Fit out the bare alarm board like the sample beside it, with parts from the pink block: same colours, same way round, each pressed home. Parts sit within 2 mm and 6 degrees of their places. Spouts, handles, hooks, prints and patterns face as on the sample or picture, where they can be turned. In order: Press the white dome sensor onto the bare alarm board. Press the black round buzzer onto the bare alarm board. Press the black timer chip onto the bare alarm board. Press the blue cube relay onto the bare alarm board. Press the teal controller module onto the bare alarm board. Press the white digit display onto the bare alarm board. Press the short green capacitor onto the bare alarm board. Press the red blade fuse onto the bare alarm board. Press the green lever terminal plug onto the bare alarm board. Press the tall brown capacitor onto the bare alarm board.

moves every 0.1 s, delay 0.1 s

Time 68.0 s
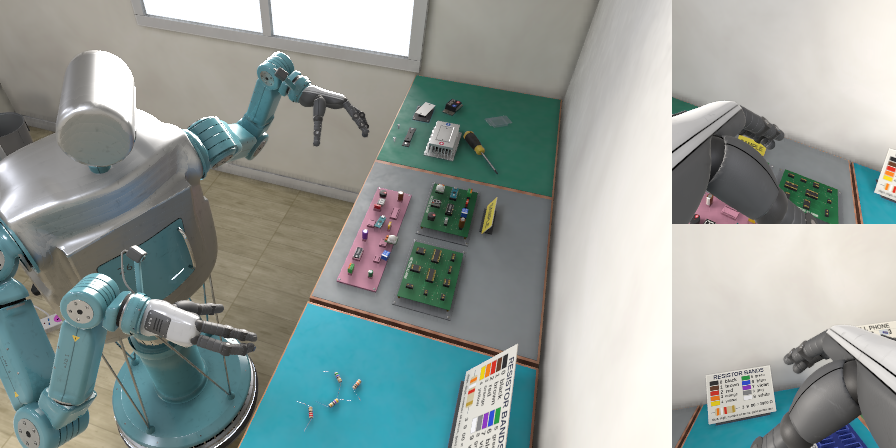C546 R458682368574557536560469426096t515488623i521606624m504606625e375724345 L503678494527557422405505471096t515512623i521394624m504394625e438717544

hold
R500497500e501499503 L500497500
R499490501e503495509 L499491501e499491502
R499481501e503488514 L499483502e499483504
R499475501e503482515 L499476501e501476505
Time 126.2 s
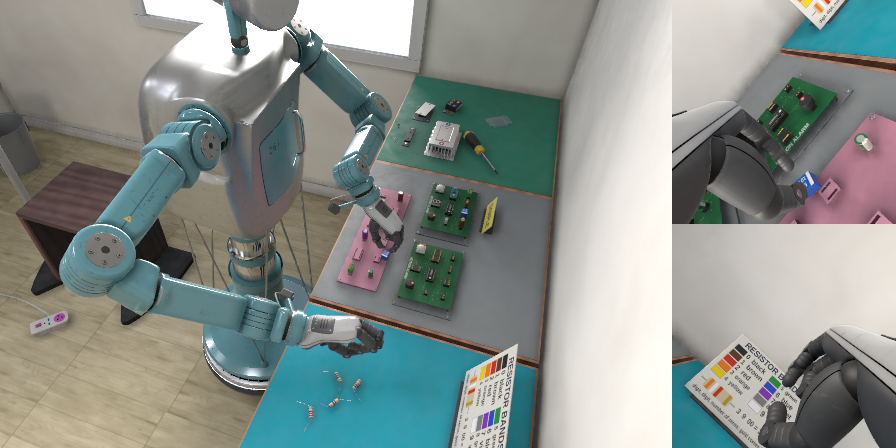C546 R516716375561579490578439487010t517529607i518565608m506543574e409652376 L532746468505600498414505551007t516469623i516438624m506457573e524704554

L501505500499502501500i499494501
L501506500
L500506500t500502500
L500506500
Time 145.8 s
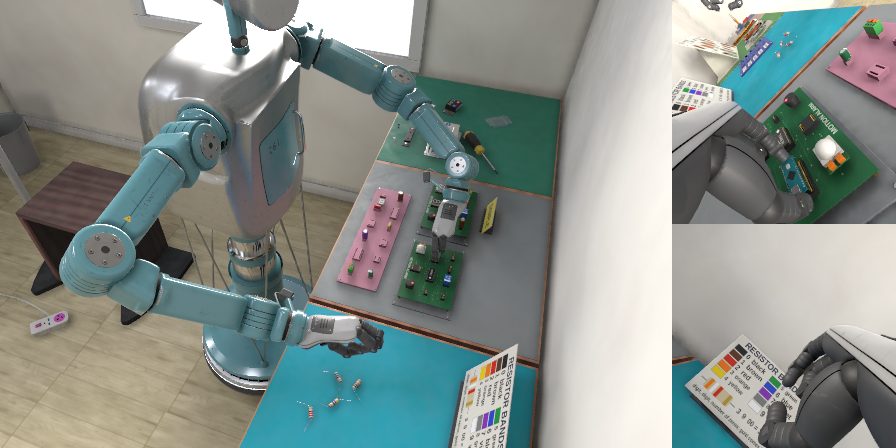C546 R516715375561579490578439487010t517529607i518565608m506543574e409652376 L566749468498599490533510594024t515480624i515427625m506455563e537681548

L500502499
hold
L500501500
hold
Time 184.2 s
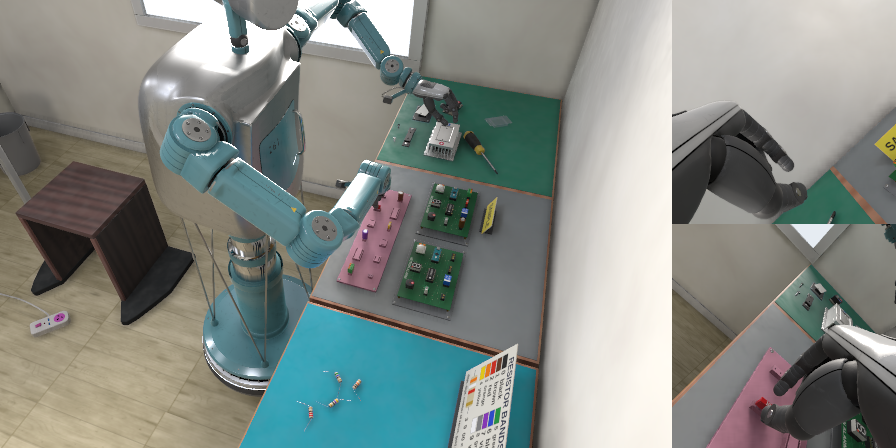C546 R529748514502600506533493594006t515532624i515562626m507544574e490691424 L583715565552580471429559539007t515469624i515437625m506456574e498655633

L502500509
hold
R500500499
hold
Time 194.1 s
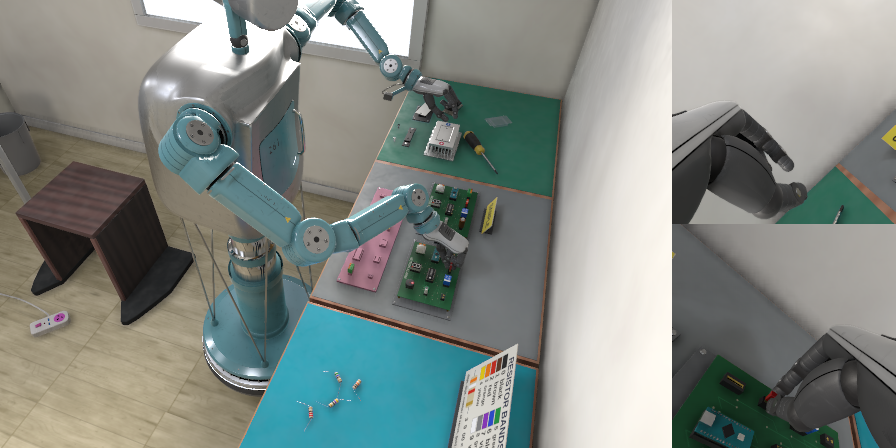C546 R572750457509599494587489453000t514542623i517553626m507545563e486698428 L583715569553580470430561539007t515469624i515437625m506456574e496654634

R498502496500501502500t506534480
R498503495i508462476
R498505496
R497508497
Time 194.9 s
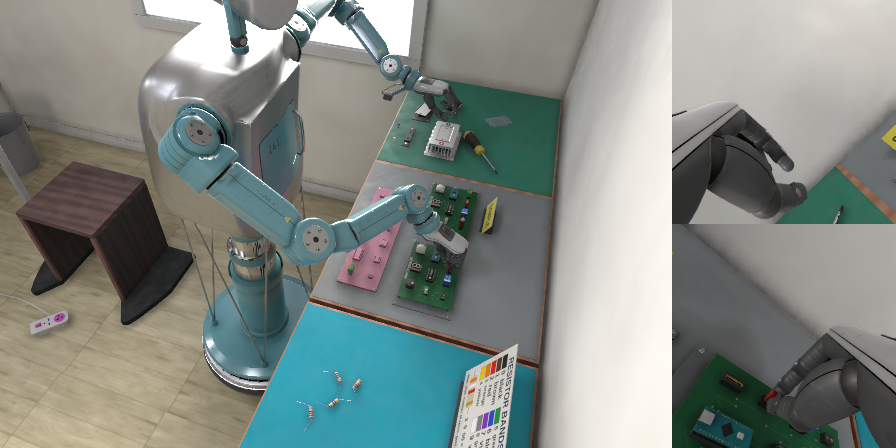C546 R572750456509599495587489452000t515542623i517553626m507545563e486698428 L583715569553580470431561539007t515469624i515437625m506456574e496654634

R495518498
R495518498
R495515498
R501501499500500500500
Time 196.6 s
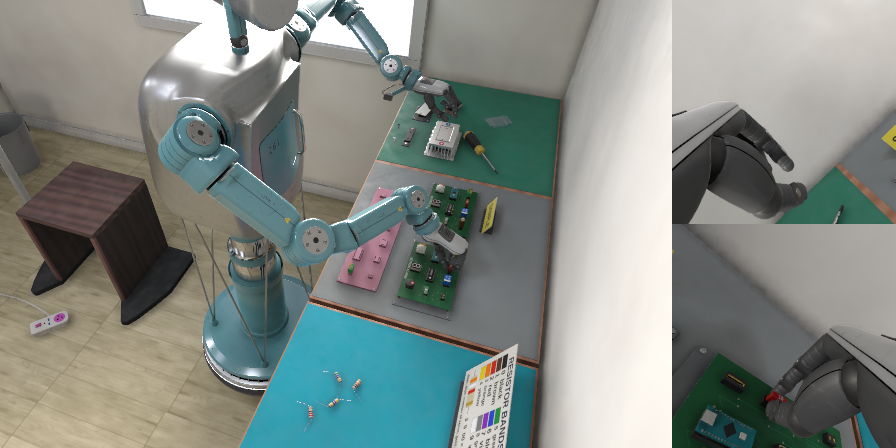C546 R572751456510599494587489452000t514536623i516558625m507545564e486699429 L583715569553580470430561539007t515469624i515437625m506456574e496654634

R500500500t501489502i499509500m500500505
Rt501496501i500503500m500500503
Rm499500502
R500499500t500502500
R500498500m500500502
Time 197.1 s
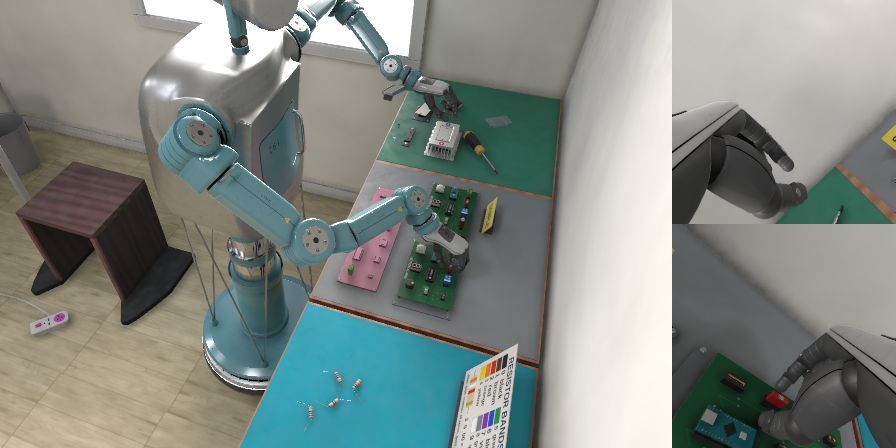C546 R572751456510599494587489452014t515527624i515567625m507544569e486699429 L583715569553580470430561539007t515469624i515437625m506456574e496654634

R500498500m500500502
R500496500m500500502
R500492500m500500502
R500486500m500500502
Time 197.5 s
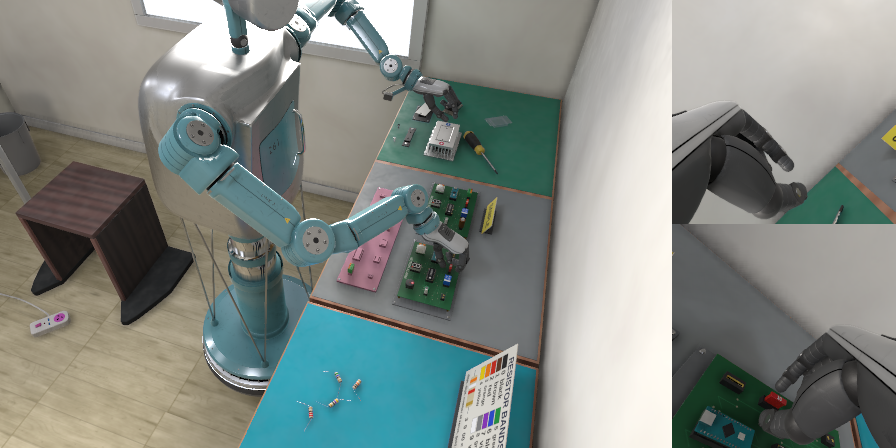C546 R572750456510599494587489452012t515528624i516567625m506544572e486699428 L583715569553580470430561539007t515469624i515437625m506456574e496654634

R500480500500499500500m500500502
R497481500500494500500
R491489500500487501500
R484497499500477501500
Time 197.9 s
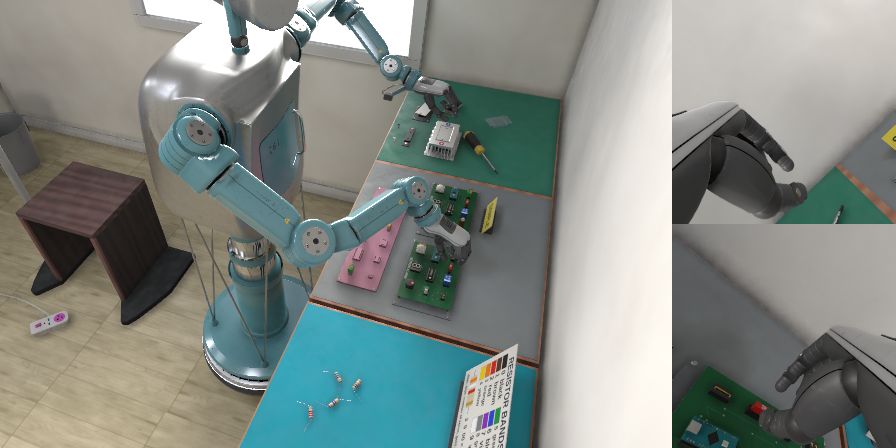C546 R571743457510599495590489457012t515528624i516567625m506544574e485697423 L583715569553580470430561539007t515469624i515437625m506456574e496654634

R478500500501466501500e478495458
R473500500501459501500e475489453
R471500500501457501500e477483456
R471500500501456501500
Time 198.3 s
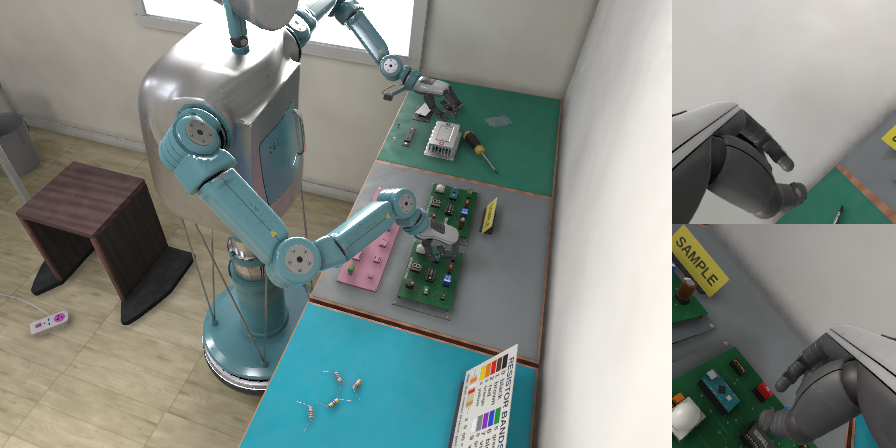C546 R563742457510599499599490497012t515528624i516566625m506544574e478695410 L583715568553580470431561539007t515469624i515437625m506456574e496654634

R471500500500455501500
R471500500500456501500
R473500500500457502500
R474500500500457502500
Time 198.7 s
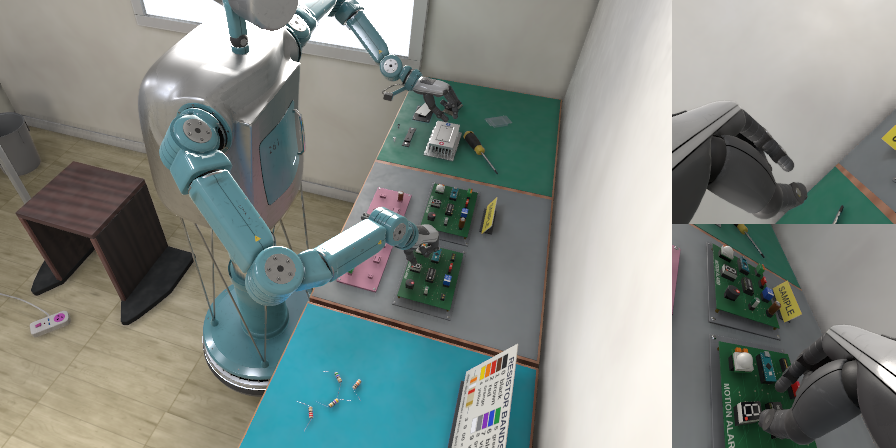C546 R551743457508600504582491557012t515528624i516566625m506544574e472686396 L583715569553580470430561539007t515469624i515437625m506456574e496654634

R473500500501456501500
R472501501501455501500
R472503501500455501500
R472504502500455501500
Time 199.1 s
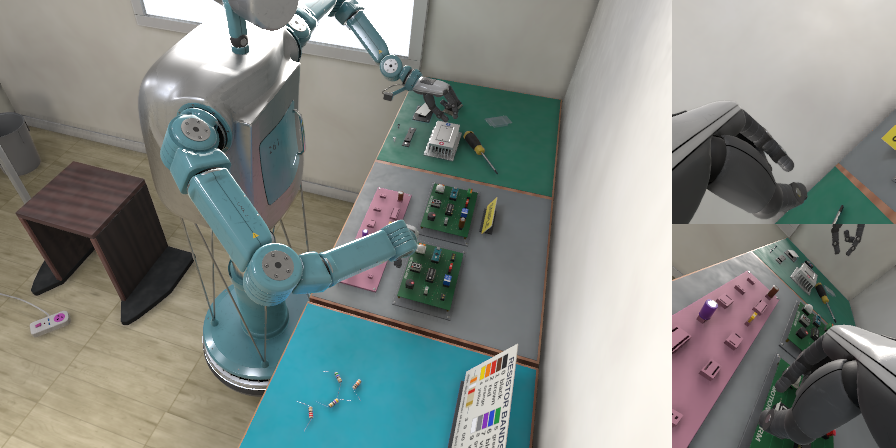C546 R539743457503600507534492594012t515528624i516566625m506544574e472683395 L583715568553580470430561539007t515469624i515437625m506456574e496654634

R472504502500455501500
R471504502500455500500
R471505502499455500500e518498515
R471505502499455500500e518496516
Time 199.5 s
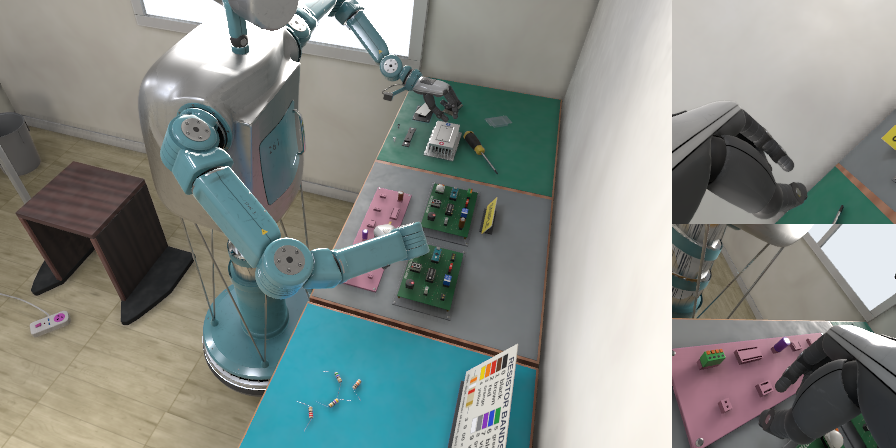C546 R526745457498600507463493593012t515528624i516566625m506544574e479684401 L583715569553580470430560539007t515469624i515437625m506456574e496654634

R472505501499455500500e517497516
R473504501499458500500
R475504501499462500500
R481503501499470500500
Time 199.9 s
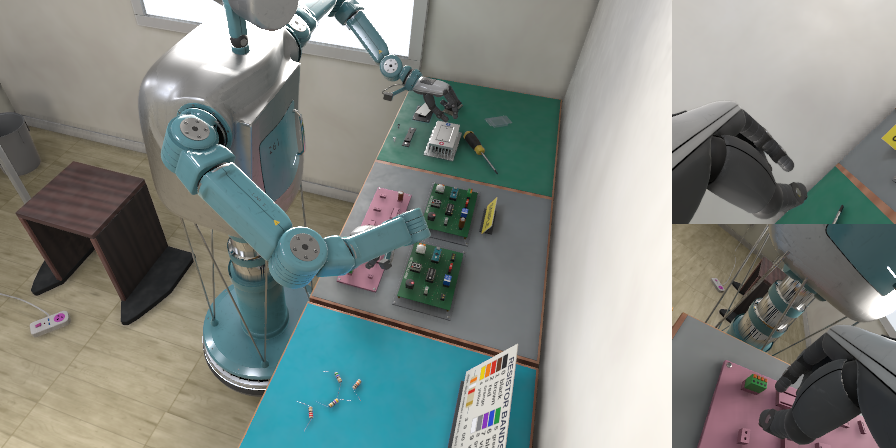C546 R514746457496600504416494555012t515528624i516566625m506544574e484683407 L583715569553580470430560539007t515469624i515437625m506456574e496654634

R488502501499482500500 L500500500
R494501500499491501500
hold
R500500500
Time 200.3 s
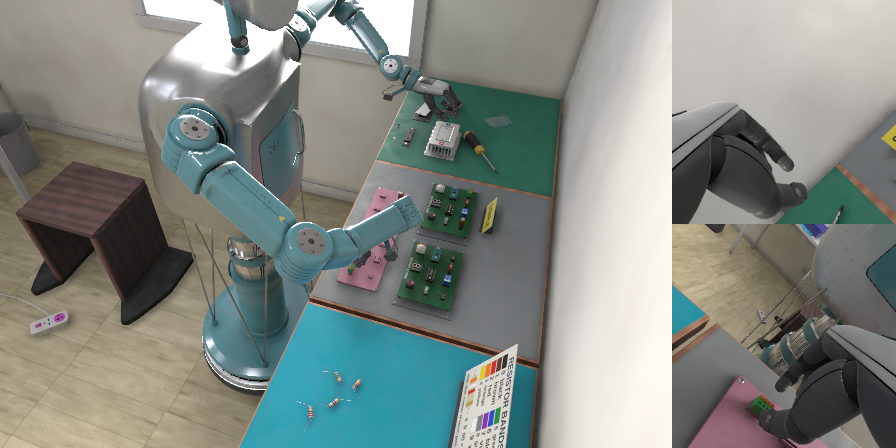C546 R509747457495600502406494533012t515528624i516566625m506544574e486683409 L583715569553580470430561539007t515469624i515437625m506456574e496654634

hold
hold
R501501500500501500500
R501503500500502499500
R500505500
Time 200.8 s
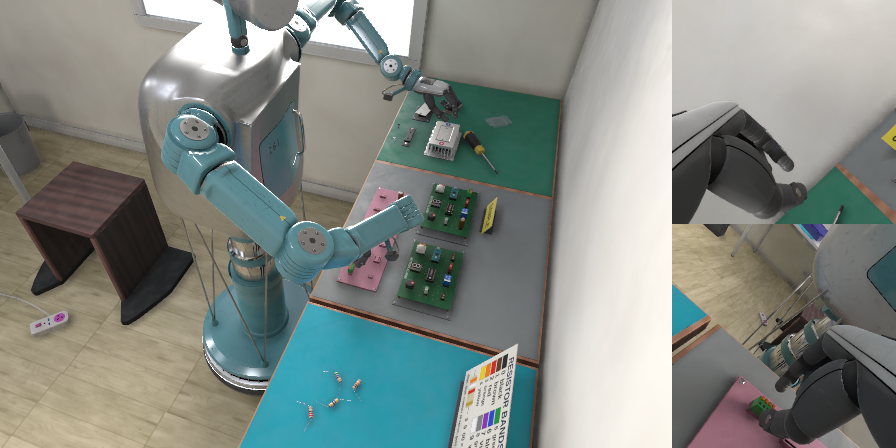C546 R510748457495600502406494534012t515528624i516566625m506544574e485684409 L583715569553580470430561539007t515469624i515437625m506456574e496654634

R500506500500501500500
R500506500
R500506501
R500506500
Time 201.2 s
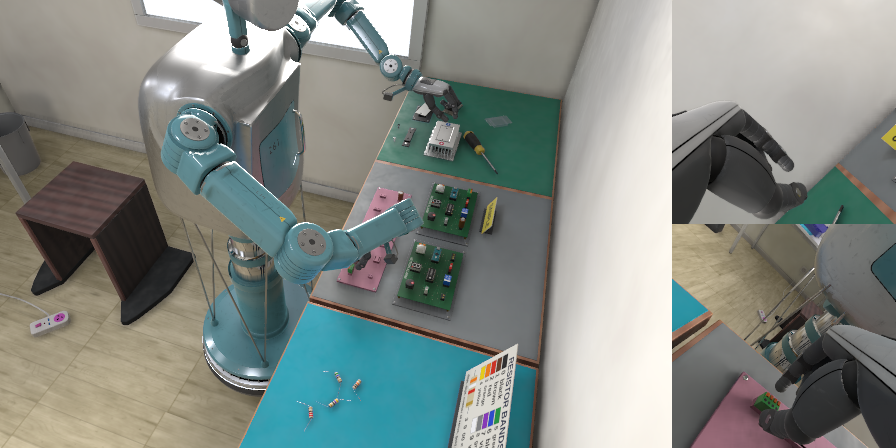C546 R510750457495600502406494535012t515528624i516566625m506544574e485684409 L583715569553580470430561539007t515469624i515437625m506456574e496654634

R500506500
R500504500
R500502500
hold
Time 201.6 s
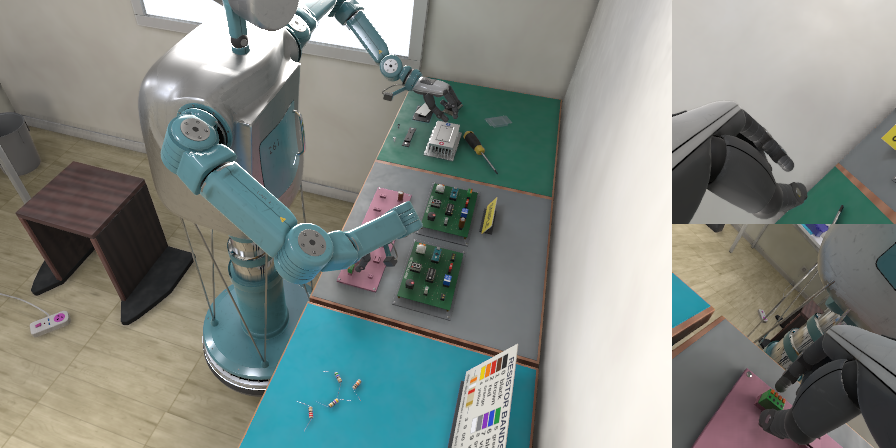C546 R510752458495600502406494535012t515528624i516566625m506544574e485686410 L583715569553580470430561539007t515469624i515437625m506456574e496654634

hold
Rt500502500
Rt500505500i499497500
R500501500
Rt500504500i500497500
Rt500504500i500496500
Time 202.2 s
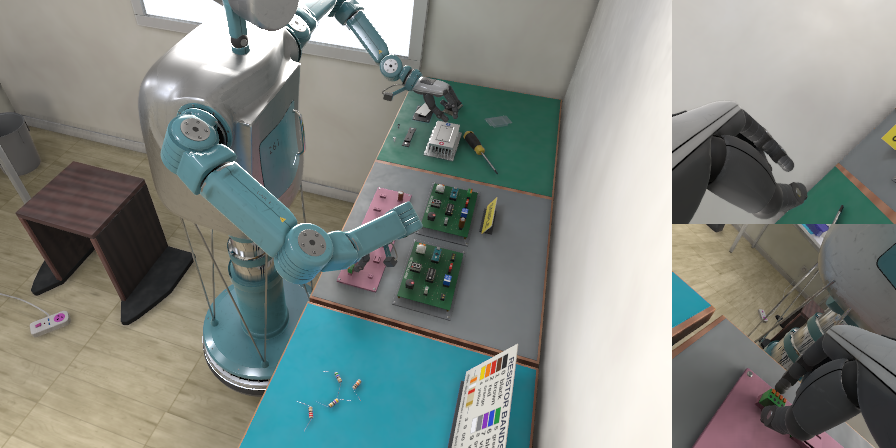C546 R510752457495600502406494535007t515532624i515564625m506544574e485686410 L583715569553580470430561539007t515469624i515437625m506456574e496654634

Rt500504500
Rt500504500i500496500
Rt500499500i501496500
Ri501496500
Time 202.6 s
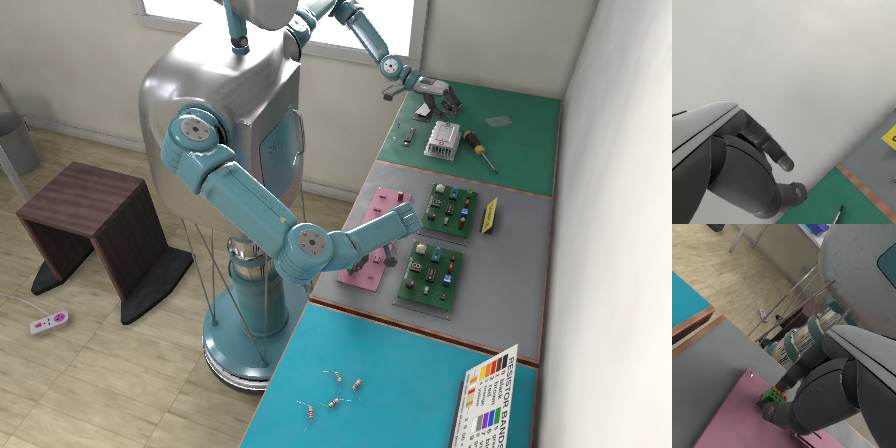C546 R510752457495600502406494535002t515535625i516560625m506544574e485686410 L583715569553580470430561539007t515469624i515437625m506456574e496654634

Rt500505499i500497499
Rt501512497i501494498m500500497
Rt501516495i501490496
Rm500500497
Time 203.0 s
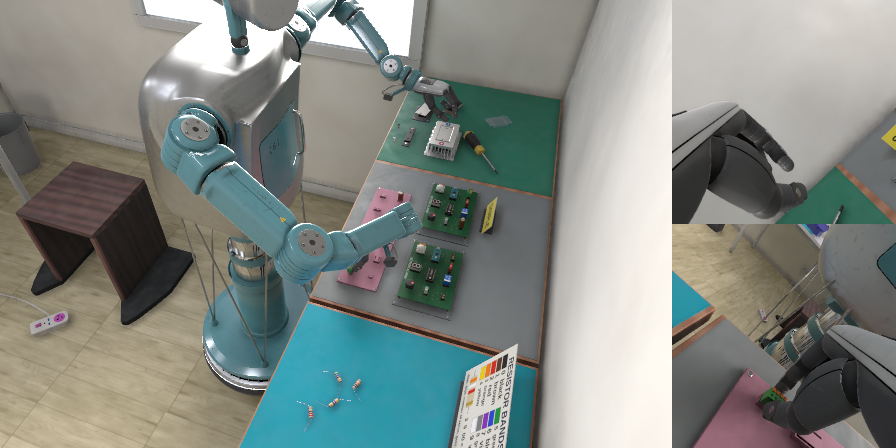C546 R510752457495600502406495535000t515536624i516559625m506544572e485686410 L583715569553580470430561539007t515469624i515437625m506456574e496654634

Ri502488496m500500497
Rm500500497
Rm500500497
Rm500500497
hold
Rm500500497
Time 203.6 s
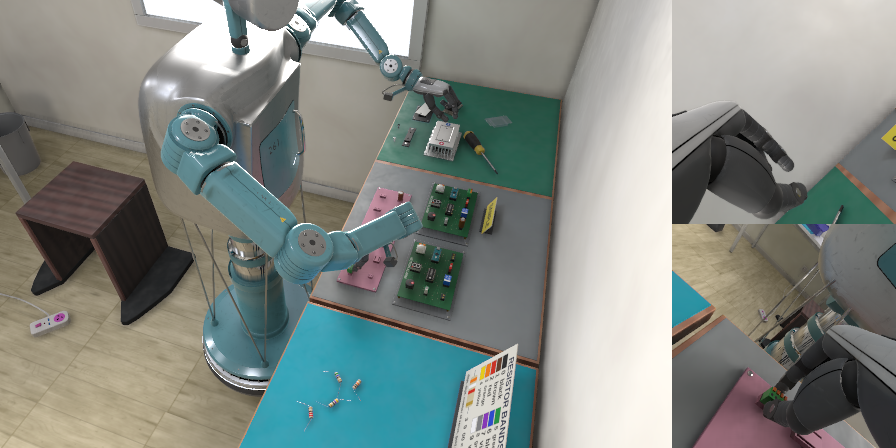C546 R510752457495600502406495535000t515537624i516559625m506544567e485686410 L583715569553580470430561539007t515469624i515437625m506456574e496654634

hold
R499499500t502513496m500500497
R499498500
R500495500
R500493500
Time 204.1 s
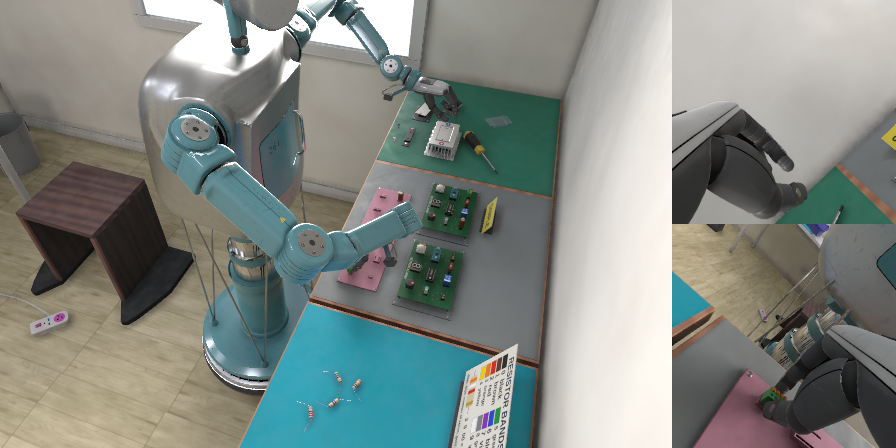C546 R510752457495600502406495535000t515537624i516559625m507544563e485685409 L583715569553580470430561539007t515469624i515437625m506456574e496654634

R501487500500501500500
R503477500500504500500e501488492
R507473501501510500500e500486491
R514477502501520500500e498490491
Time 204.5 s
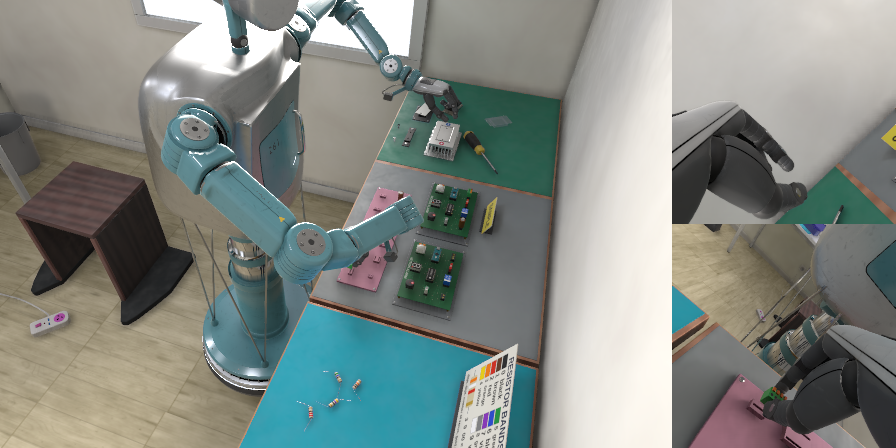C546 R511745458495600502408495538000t515537624i516559625m507544563e485681407 L583715569553580470430561539007t515469624i515437625m506456574e496654634

R522486502500530501500
R527494502500537501500
R529498503501540501500
R530500503501542501500
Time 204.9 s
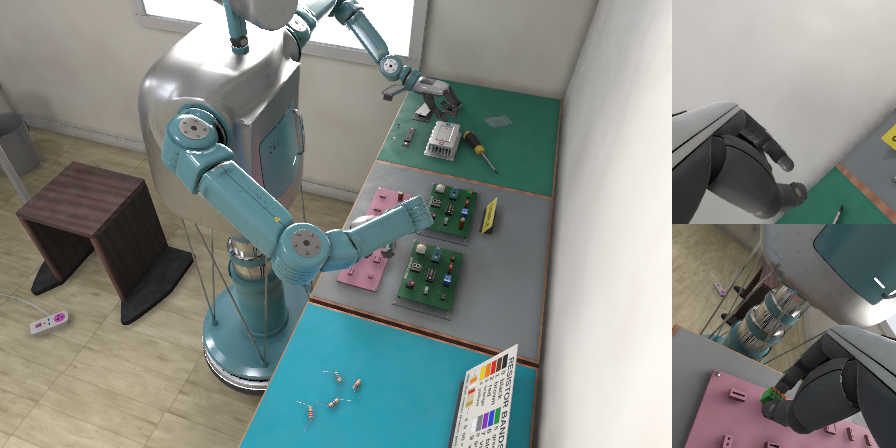C546 R518739459495600504428494569000t515537624i516559625m507544563e484681404 L583715569553580470430560539007t515469624i515437625m506456574e496654634

R531500504501542500500e489502489
R530501503501542500500e488500488
R530500503501542500500
R530500504501543499500
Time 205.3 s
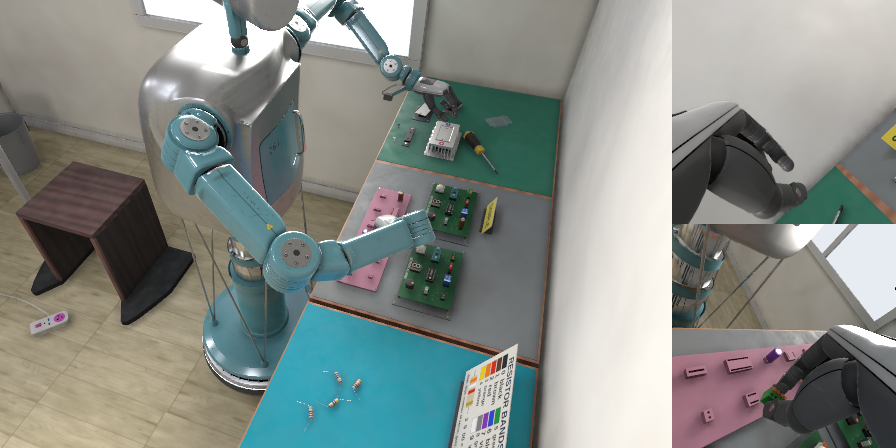C546 R533739460498600508488492599000t515537624i516559625m507544563e478682399 L583715569553580470430561539007t515469624i515437625m506456574e496654634

R530500504501543499500
R530500504501542499500
R530501504501542499500
R530500506501542499500e502503503
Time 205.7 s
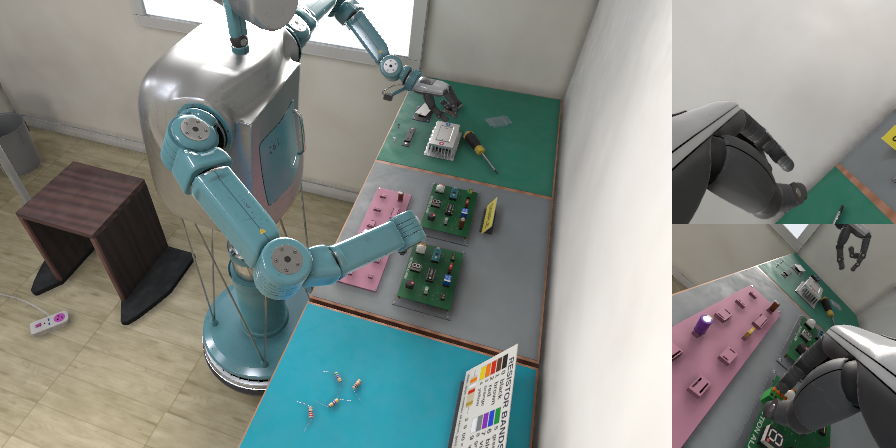C546 R544739462502600508540492591000t515537624i516559625m507544563e476682397 L583715569553580470430561539007t515469624i515437625m506456574e496654634

R530500506501542498500e504512511
R530500506500542498500e506520519
R531499505500543498500
R531499505500543498500
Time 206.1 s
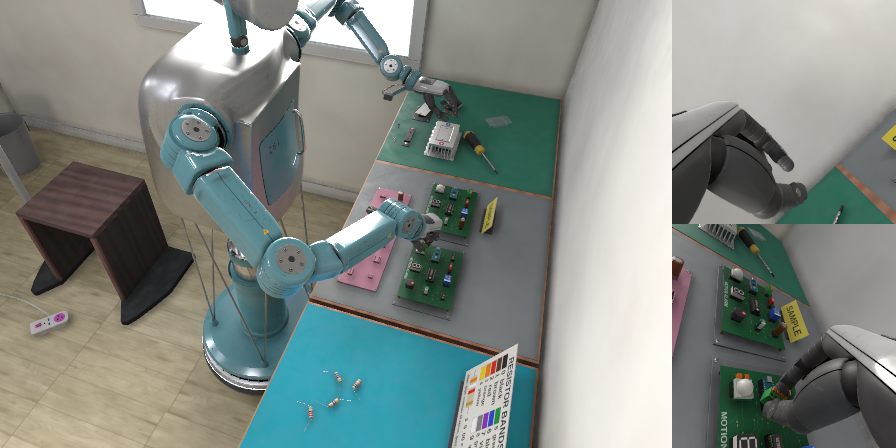C546 R556740464507600506585490552000t515537624i516559625m507544563e478686401 L583715569553580470430561539007t515469624i515437625m506456574e496654634

R531499505499543498500
R530500505499541499500e524509545
R526502505499536499500e524502543
R520505504498528498500e518500537
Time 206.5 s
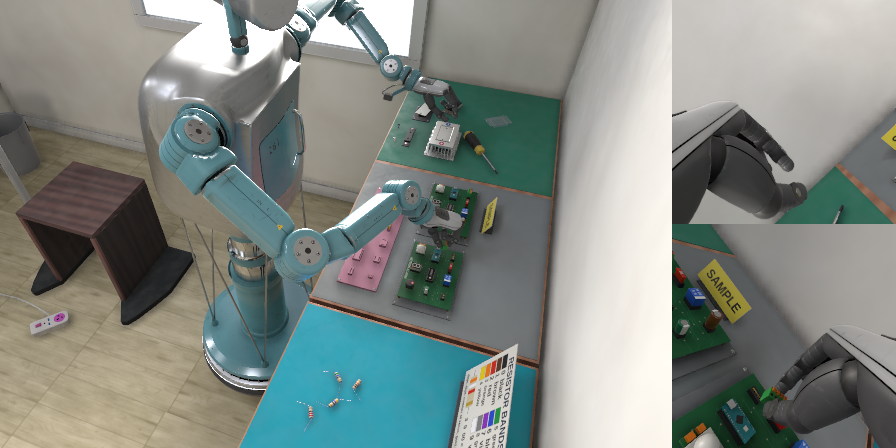C546 R569739466510599502599490495000t515537624i516559625m507544563e485693417 L583715569553580471430560539007t515469624i515437625m506456574e496654634

R512511503498518499500
R506516501499509499500
R501518500
R500513500
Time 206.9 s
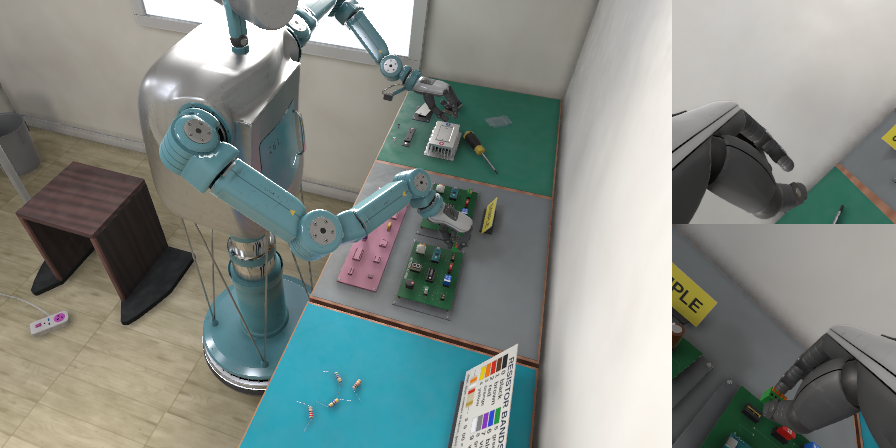C546 R575743467512599497594488467000t515537624i516559625m507544563e490694429 L583715569553580470430561539007t515469624i515437625m506456574e496654634

R500506500
hold
R500501500
hold
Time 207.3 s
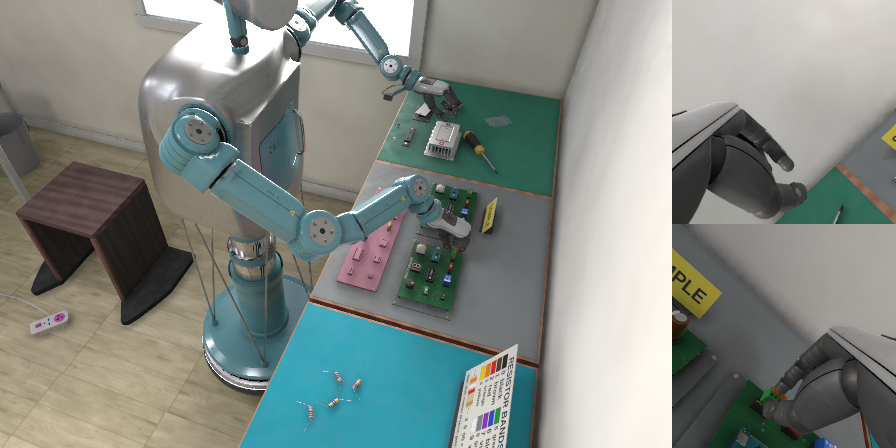C546 R575747467512599497593488466000t515537624i516559625m507544563e489695430 L583715569553580470430561539007t515469624i515437625m506456574e496654634

hold
hold
R500501501499501501500
R500502502498502501500
R500503502498502501500
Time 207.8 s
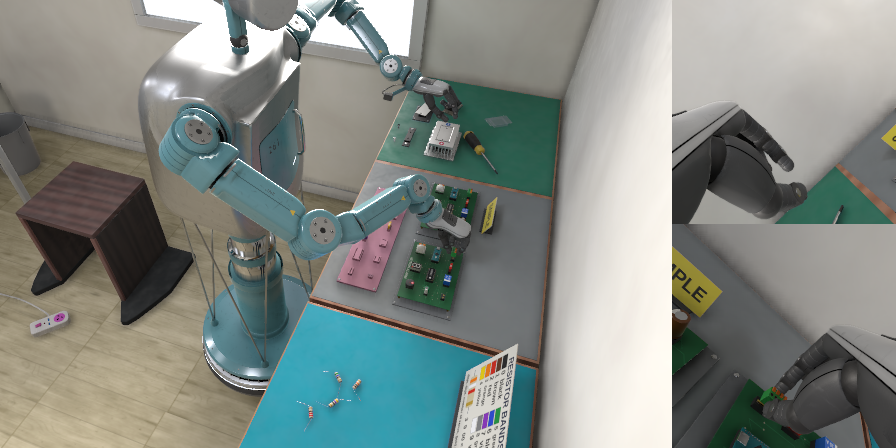C546 R575747467511599496593488466000t515537624i516559625m507544563e489695431 L583715569553580470430561539007t515469624i515437625m506456574e496654634

R500503501
R500504500
R499504500
hold
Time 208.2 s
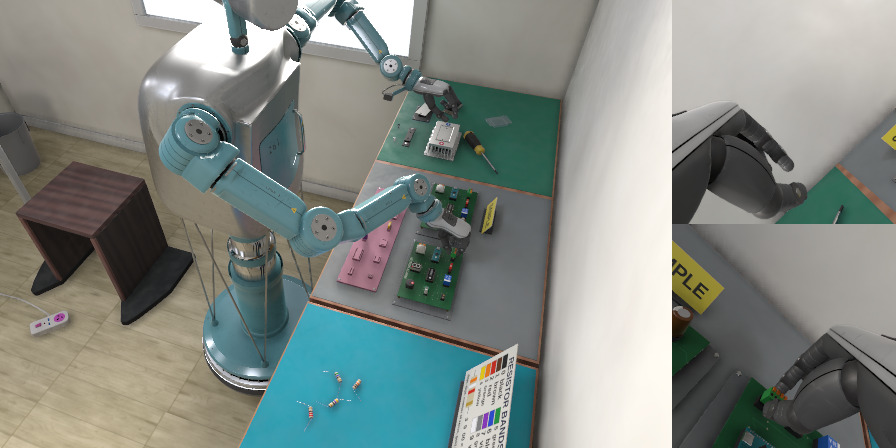C546 R575749467511599494593488465000t515537624i516559625m507544563e490695433 L583715569553580470430561539007t515469624i515437625m506456574e496654634

hold
hold
R499500500
R500498500
